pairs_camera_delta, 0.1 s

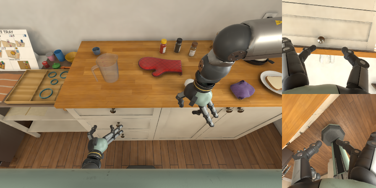R 198 59 540, 0 58 82, 82 47 -33, 39, tips 0 -29 145, 23 103 129, 0 27 147, -23 101 131. L -207 184 709, 0 -57 82, -100 0 0, 70, tips 0 45 145, 23 -100 132, 0 -43 147, -23 -102 129. Base. Head 0 55. Camera 1542, 0 -57 -82

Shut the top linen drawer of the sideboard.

done
